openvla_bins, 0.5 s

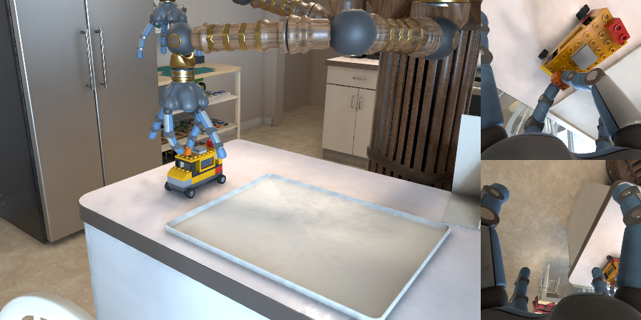R -257 -391 1649, -1 94 35, 37 33 -87, 195, tips 0 -110 179, 109 0 179, 0 109 179, -109 0 179. L -151 -38 1227, -1 94 34, 62 -26 74, 12, tips 0 15 179, 132 0 169, 0 -17 179, -132 0 169. Base. Camera 1439, 1 -94 -35

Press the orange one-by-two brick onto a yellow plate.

128 128 128 128 128 128 255 128 128 128 128 128 128 128 128 128 128 128 128 127 131 129 128 128 128 0 128 128 128 128 128 128 128 128 128 128 128 128 128 128 128
